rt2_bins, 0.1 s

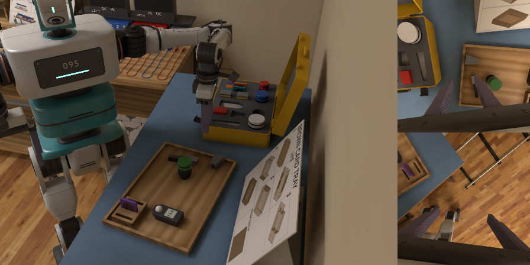R 372 -236 219, 0 0 -100, 0 -100 0, 128. L 360 359 153, -1 1 -100, 77 -63 -1, 57. Base. Camera 1299 -187 934, -70 38 -60, 48 88 0

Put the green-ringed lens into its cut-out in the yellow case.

0 128 128 128 128 128 128 0 136 109 127 128 128 128 142 128 128 128
